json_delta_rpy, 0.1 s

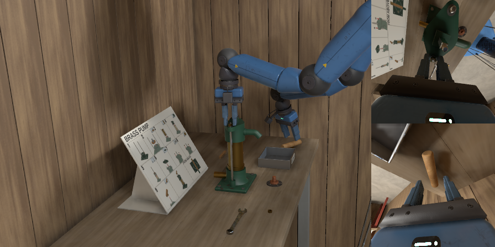R 462 -417 847, -20 -28 -94, 82 -57 0, 52. L 603 54 1040, 0 0 -100, -99 -14 0, 21. Base. Camera 141 1584 1497, 37 -89 -27, -93 -37 -6

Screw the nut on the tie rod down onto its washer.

{"left": {"rotation": {"roll": 0.0, "pitch": 0.0, "yaw": 2.3}, "grip": 0.10}}
